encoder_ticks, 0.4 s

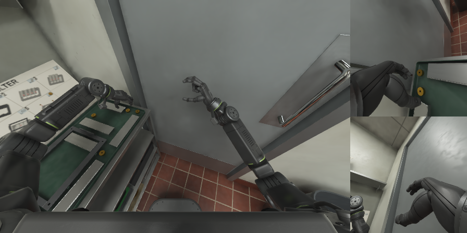R joints 19 27 -23 108 136 -24 -65, 520 -42 269, 31 94 -14, 42 0 91, 60, tips 13 3 105, 20 75 105, 6 76 105, -8 34 55, -18 33 50. L joints 55 52 -53 85 76 -62 -41, 601 290 100, 18 22 -96, -51 85 10, 55, tips 12 -6 104, 20 -73 105, 5 -73 105, -8 -34 55, -18 -34 49. Torso joints 787. Base. Head 0 50. Camera 130 1 572, 64 0 -77, 0 -100 0
2263,2355,1789,3279,3599,1780,1304,60,13,3,105,20,75,105,6,76,105,-8,34,55,-18,33,50,2675,2636,1450,3012,2909,1339,1577,55,12,-6,104,20,-73,105,5,-73,105,-8,-34,55,-18,-34,49,787,0,0,2048,2048,2622

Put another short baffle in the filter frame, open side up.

2263,2355,1789,3279,3599,1780,1304,60,13,3,105,20,75,105,5,75,105,-8,34,55,-18,33,49,2674,2620,1458,2897,2706,1421,1842,56,13,-6,104,20,-73,105,5,-73,105,-9,-34,55,-18,-34,49,787,0,0,2048,2049,2622
